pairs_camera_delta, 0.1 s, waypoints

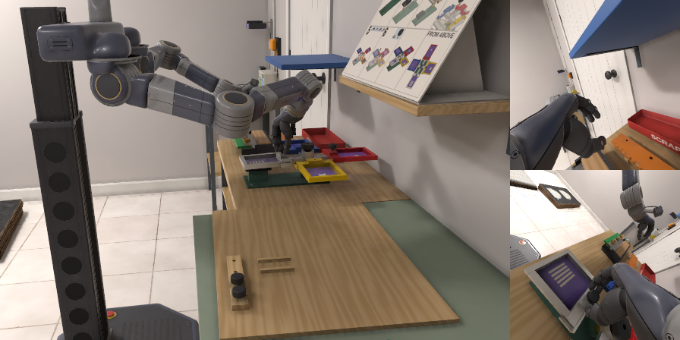R 86 -66 1543, 2 95 30, -44 -26 86, 25, tips 15 26 124, 24 67 125, 6 67 125, -10 40 66, -21 39 60. L 36 -251 1956, 56 59 58, -14 76 -64, 33, tips 15 -23 124, 24 -71 125, 7 -71 125, -10 -41 66, -21 -39 60. Base. Camera 517, -2 -95 -31

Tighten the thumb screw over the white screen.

R: position x=+0 y=-2 z=+1 rotation rx=+0.2 ry=-11.9 rz=-3.8 grip=-6 thumb thumb_x=+0 thumb_y=+3 thumb_z=+0 index index_x=+0 index_y=-4 index_z=+0 middle middle_x=+0 middle_y=-4 middle_z=+0 ring ring_x=+0 ring_y=+0 ring_z=-1 little little_x=+0 little_y=-1 little_z=-1 | L: position x=+0 y=+0 z=+1 rotation rx=-0.4 ry=-0.2 rz=+0.3 grip=-1 thumb thumb_x=+0 thumb_y=-1 thumb_z=+0 index index_x=+0 index_y=+1 index_z=+0 middle middle_x=+0 middle_y=+1 middle_z=+0 ring ring_x=+0 ring_y=+0 ring_z=+0 little little_x=+0 little_y=+0 little_z=+0 | base forward=+0 left=+0 turn_left=+0.0
